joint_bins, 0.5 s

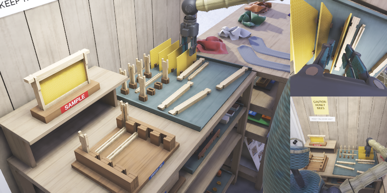R joints 126 60 43 88 -72 -76 -71, 772 -536 972, 1 0 -100, -100 -1 -1, 34. Torso joints 612. Base. Camera 83 707 1614, 53 -65 -55, -80 -60 -5

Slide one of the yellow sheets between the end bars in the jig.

128 128 128 128 128 128 130 0 128 128 128 128
